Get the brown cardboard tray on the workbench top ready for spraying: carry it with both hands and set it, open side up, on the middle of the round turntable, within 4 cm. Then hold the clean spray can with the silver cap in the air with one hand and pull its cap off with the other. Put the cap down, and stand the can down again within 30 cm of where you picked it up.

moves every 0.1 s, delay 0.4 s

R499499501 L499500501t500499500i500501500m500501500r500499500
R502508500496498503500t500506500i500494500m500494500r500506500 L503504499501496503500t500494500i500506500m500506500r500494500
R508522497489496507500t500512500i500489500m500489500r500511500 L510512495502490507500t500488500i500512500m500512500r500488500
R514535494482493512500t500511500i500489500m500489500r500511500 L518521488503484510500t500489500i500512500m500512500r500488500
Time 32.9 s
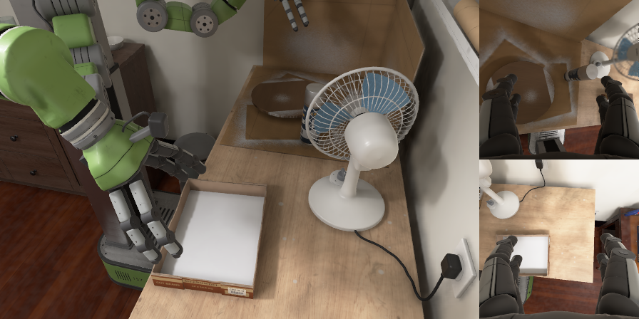C542 R475597327554584494485502401126t518426647i518574647m482574647r482426647e422590390 L551608535540582459482464409126t518574647i518426647m482426647r482574647e469607553

R519543492476490517500t500509499i500489499m500489499r500511499 L523528483505478513500t500491500i500511500m500511500r500489500
R520544492472488519500t500506500i500489500m500489500r500511500 L523531479508474513500t500494500i500511500m500511500r500489500
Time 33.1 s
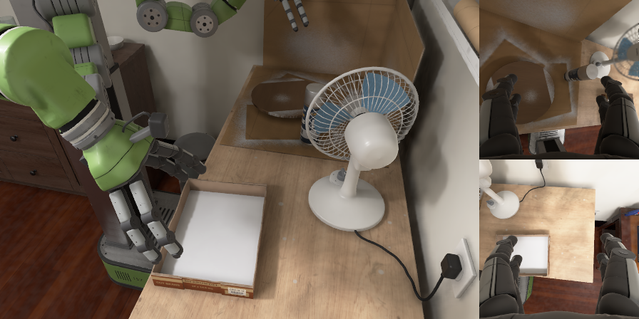C542 R475597327553584494485502401126t518426647i518573647m482573647r482427647e422590390 L551608535539583460483464408126t518573647i518427647m482427647r482573647e469607553

R519540493471486519500t500505500i500489500m500489500r500511500 L522531476512473510500t500495500i500511500m500511500r500489500
R516532495471485518500t500505500i500488500m500488500r500512500 L519528474514472504500t500495500i500511500m500511500r500489500
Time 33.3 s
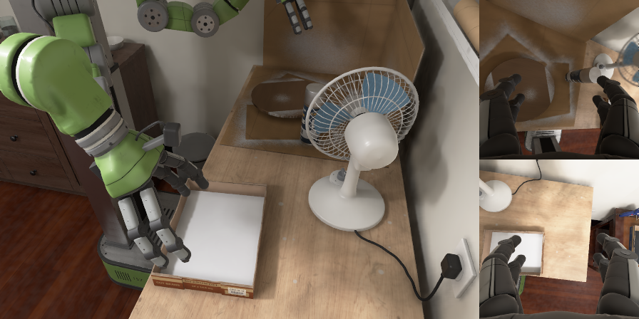C542 R477603326548587487490491401114t518435647i518565647m482565647r482435647e424592392 L554611533537586465494465407114t518565647i518435647m482435647r482565647e471607552

R514526496471485518500t500507500i500489500m500489500r500511500 L518524473516473499500t500493500i500511500m500511500r500489500
R512521498471485518500t500508500i500489500m500489500r500511500 L518520473516475493500t500492500i500511500m500511500r500489500
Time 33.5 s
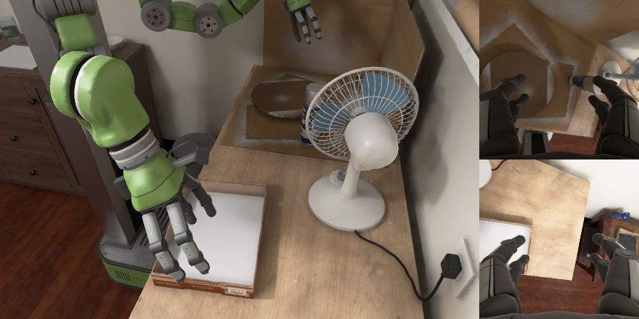C542 R481613323537589475500473404103t518440647i518559647m482559647r482441647e428598396 L559618529533591475514470406103t518560647i518441647m482441647r482559647e474606548

R512516499471485518500t500509500i500488500m500488500r500512500 L520514473516479486500t500491500i500512500m500512500r500488500
R511512500472484519500t500509500i500488500m500488500r500512500 L524508472513484480500t500491500i500512500m500512500r500488500
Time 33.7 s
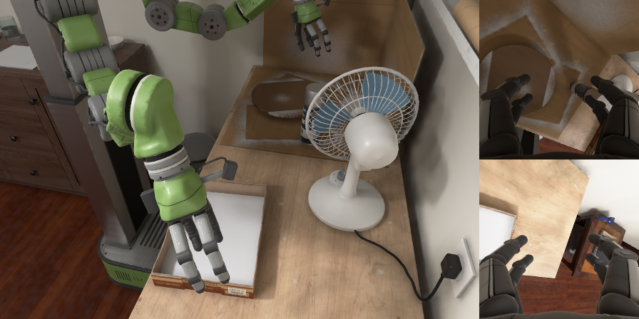C542 R485622321528587460516455412093t518443647i518552647m482552647r482448647e432604402 L564625524530595491534480408092t518556647i518448647m482448647r482552647e478606542

R510510500472484519500t500509500i500488500m500488500r500512500 L527503470511489475500t500491500i500512500m500512500r500488500
R509508501473484520500t500508500i500489500m500489500r500511500 L530498468508494471500t500492500i500512500m500512500r500489500
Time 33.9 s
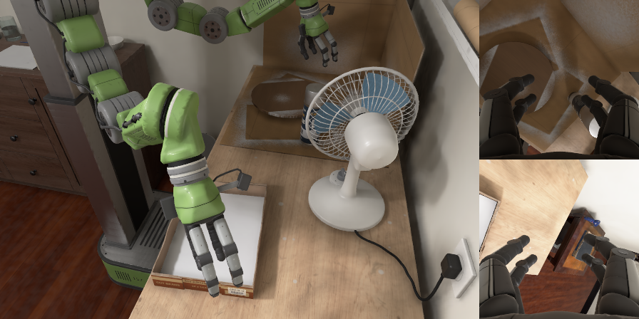C542 R488627319521581445533441426082t518448647i518545647m482545647r482455647e434610408 L568630518532594509551490415082t518552647i518455647m482455647r482545647e481606534

R508506502474484520500t500511500i500495500m500495500r500505500 L532494466504499468500t500490500i500506500m500506500r500494500
R506504502474484521500t500512500i500495500m500495500r500505500 L532490466500505468500t500488500i500505500m500505500r500495500
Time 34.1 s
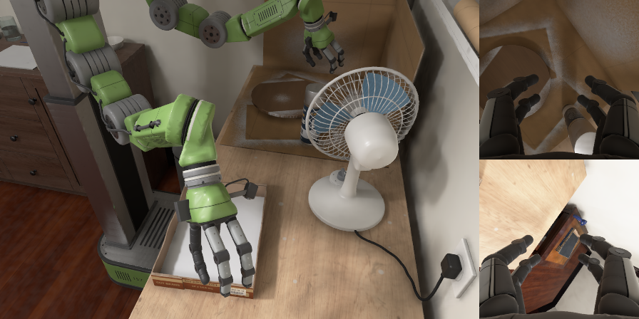C542 R490630318517571432549434444069t518453647i518538647m482538647r482462647e434616414 L573633513540588524562493422069t518547647i518462647m482462647r482538647e481607527

R504504503474484522500t500512500 L530488466498509468500t500488500
R503505503475485523500t500506499i500487497m500487497r500513497 L525486469496512469500t500493498i500513497m500513497r500487497
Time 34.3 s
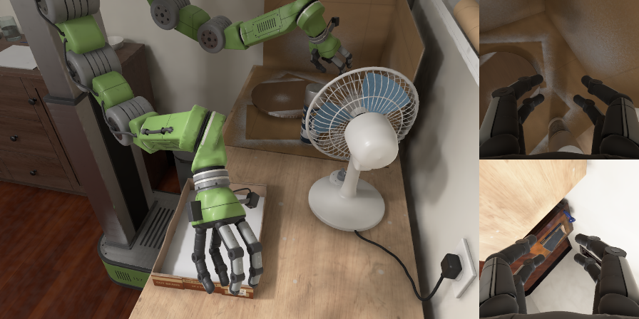C542 R492632318516559421565433464057t518459647i518532647m482532647r482469647e433620419 L579633506554577534566486426056t518541647i518469647m482469647r482531647e481608521

R503505503476485523500t500502500i500499500m500499500r500501500 L520484472495515470500t500498500i500501500m500501500r500499500
R502505503477485524500t500501500 L512482477495517472500t500499500i500498500m500498500
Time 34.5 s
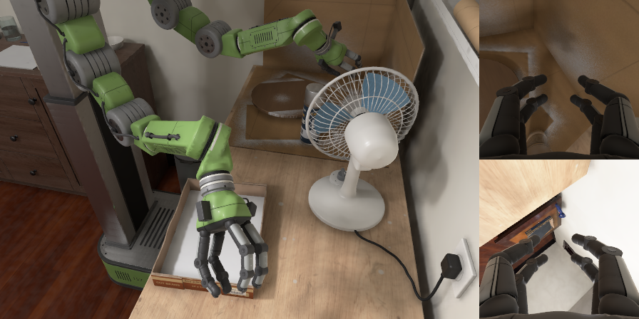C542 R494633318518547413578440484047t518465647i518528647m482528647r482472647e431624424 L587631499570563535561473426046t518535647i518473647m482473647r482527647e479610517

R501505503477486525500 L503479482495519473500
R501505503477486525500 L491476488496521473500
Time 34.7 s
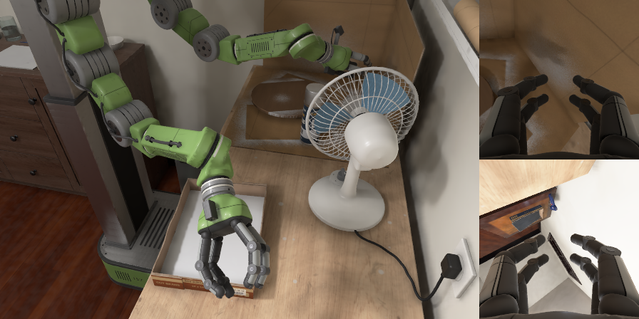C542 R495634318521534408589454504037t518473647i518525647m482525647r482475647e428628427 L593628491584546528548459423036t518527647i518475647m482475647r482525647e478613516

R501505503477487526500t500501500 L479474492498522474500
R501505504478487526500 L465472495500522476500
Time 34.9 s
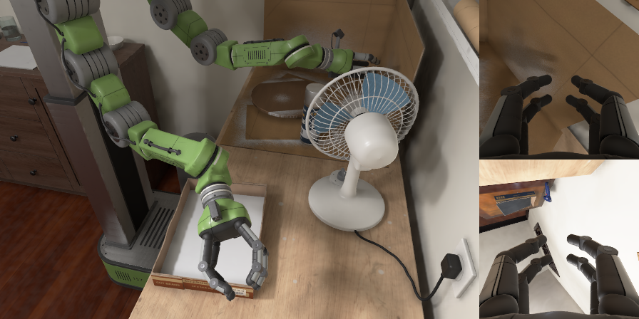C542 R496635318527523406594473520032t518474646i518521646m482521646r482479646e426630430 L598624484594528517530448420031t518526646i518479646m482479646r482521646e475616516

R502505505478487526500 L454471497501522477500
R502505506479487525500 L449474497502521480500
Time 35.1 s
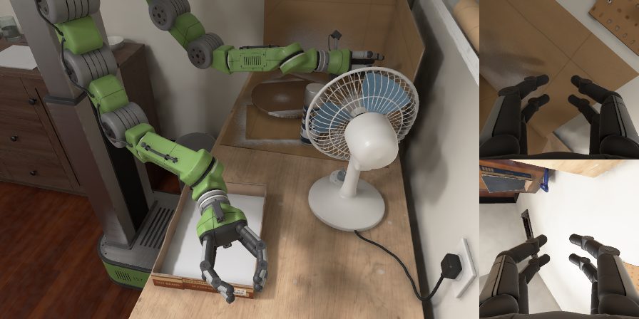C542 R497636318533513406594496533034t518474647i518524647m482524647r482476647e423632432 L598619480599510503508441420034t518526647i518476646m482476646r482524647e472621519

R502505506480488523500 L450478497504518485500
R502505507481489521500 L450481497505516487500
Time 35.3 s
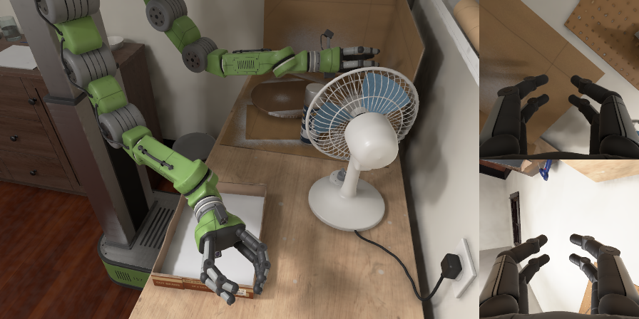C542 R498637319540505408589520540034t518475647i518525647m482525647r482475647e421633433 L593613478599493487485441421034t518525647i518475647m482475647r482524647e466626524

R503503507481490521500 L446483495506517489500
R503503508481490521500 L443486492507517490500
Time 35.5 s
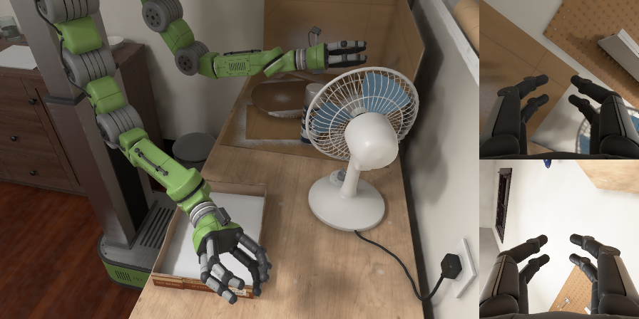C542 R499638320548500412579544543034t518475647i518525647m482525647r482475647e419634434 L582607476593478472464445425034t518525647i518475647m482475647r482524647e459632530

R503504510480489521500 L441491488508517493500
R502505510479488522500 L441498485510517495500e471505514
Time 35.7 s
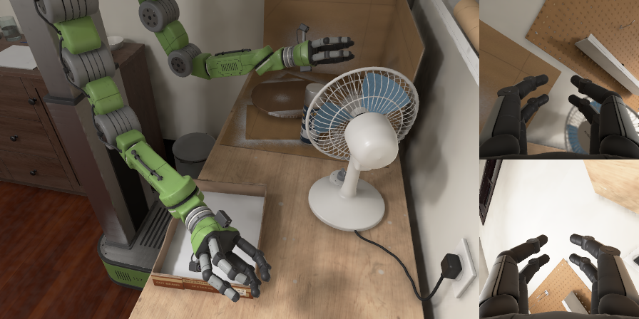C542 R500640321556497417566563542034t518475647i518525647m482525647r482475647e417635434 L572603475587470460450451428034t518525647i518475647m482475647r482524647e452636535

R502506511478487523500 L444508481511517499500e473504513
R502508513477486524500 L448517479512517503500e475502511
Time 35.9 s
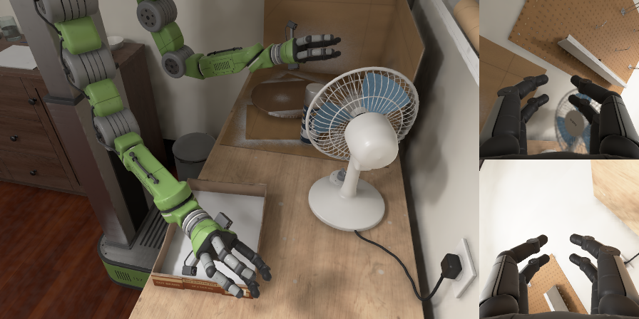C542 R501641323562496422551578537034t518475647i518525647m482525647r482475647e416636434 L560601473579467448438458433034t518525647i518475647m482475647r482524647e445638539

R502508514476486524500 L453525477513515506500e480500510
R500509514476486524500 L458532476513513509500e485499508
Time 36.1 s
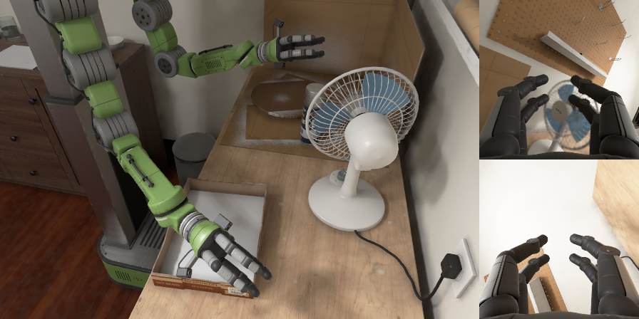C542 R502642325569496428534590528034t518475647i518525647m482525647r482475647e415637434 L548600470571467437429465439034t518525647i518475647m482475647r482524647e438640543

R498509514476485523500 L464538476513511512500e490499507
R496510514476485523500 L469543477514509514500e494499505
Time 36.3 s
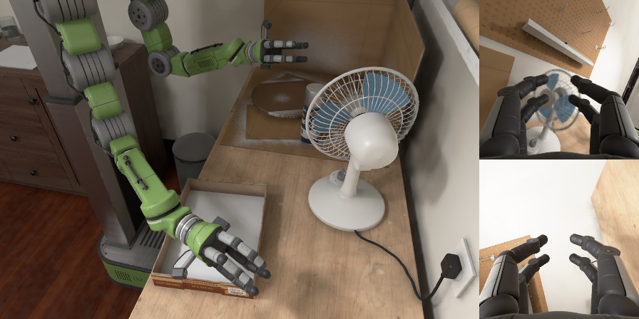C542 R503644327577498436515598515034t518475647i518525647m482525647r482475647e414638433 L536603466562473427422470445034t518525647i518475647m482475647r482524647e432641546

R494511514477484523500 L473546478514507515500e498499503
R491512513477484524500 L476548478514504516500e501499501
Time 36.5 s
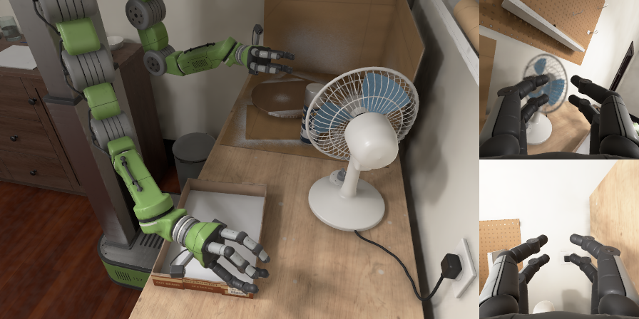C542 R503646331583503444496600498034t518475647i518525647m482525647r482475647e414638433 L526609460556484419418471450034t518525647i518475647m482475647r482524647e428641548

R488512512477483523500 L478550477514502516500e504500499
R485513512478482523500 L479549477513500515500e507501496
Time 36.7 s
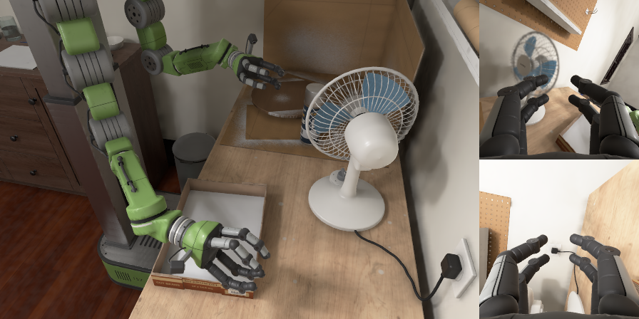C542 R503648334587509452479596479034t518475647i518525647m482525647r482475647e413638432 L518618455551497414418468453034t518525647i518475647m482475647r482524647e425640550

R482513511478482523500 L479548477513497515500
R478513510479482523500 L478546476513495514500
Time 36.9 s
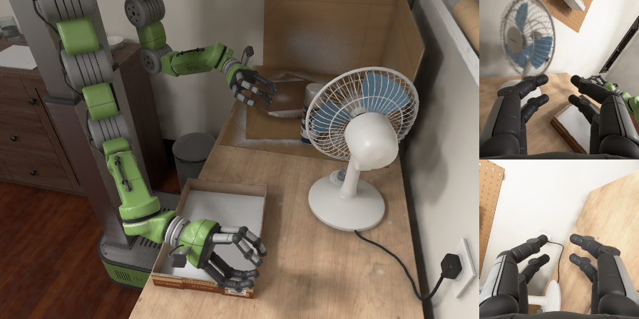C542 R502651337590517461466586461034t518475647i518525647m482525647r482475647e412638432 L513629450546512412420464453034t518525647i518475647m482475647r482524647e424640551

R474512510480481524500 L477541475512493511500
R470512508480480524500 L475535475510492509500
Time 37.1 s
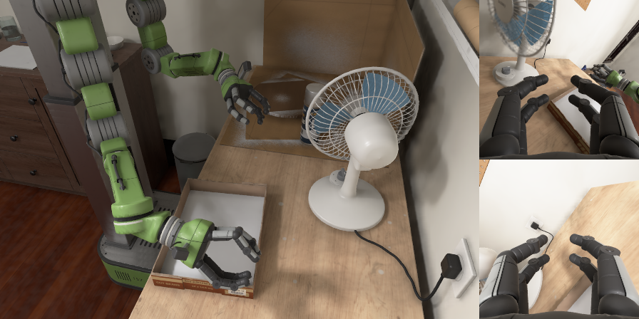C542 R499655340591527468458571443034t518475647i518525647m482525647r482475647e412637431 L508640445544526414423461449034t518525647i518475647m482475647r482524647e425640551

R466511507482479524500 L472525474508492506500
R464509506484480523500 L471517475506492503500
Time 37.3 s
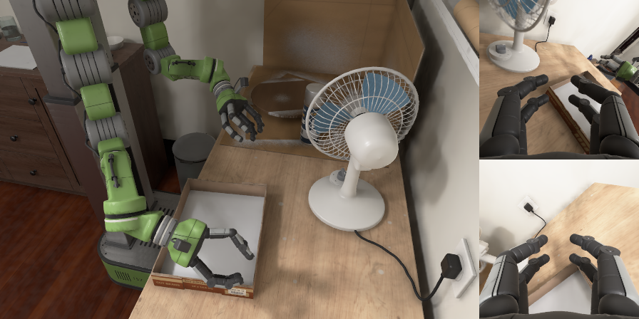C542 R495659342589539475456552427034t518475647i518525647m482525647r482475647e411637430 L503651440543539418429458443034t518525647i518475647m482475647r482524647e427640550

R466507505487483520500 L474509479504493500500
R473504504491487515500e500502495 L480503485502495499500e501498491
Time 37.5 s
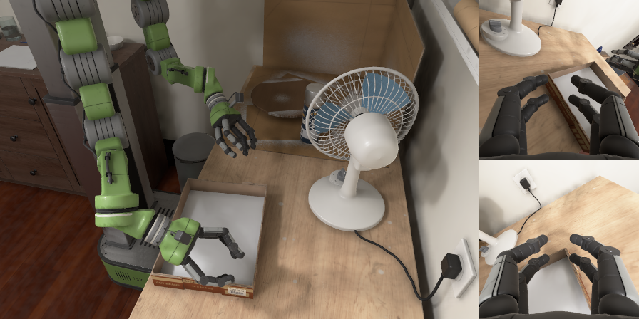C542 R489662344583551480459533415034t518475647i518525647m482525647r482475647e411637429 L498661434544549425436459436034t518525647i518475647m482475647r482524647e429640547

R486501503496493509500 L489500493e501500493
R497499502499498503500 L497499499
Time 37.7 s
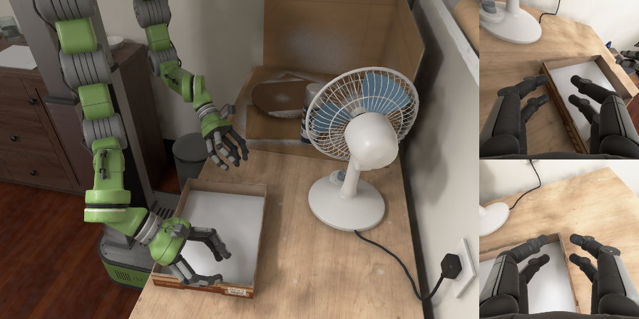C542 R481664346576564485469515406034t518475647i518525647m482525647r482475647e411636428 L492666429547554430441460430034t518525647i518475647m482475647r482524647e431640543

hold
hold
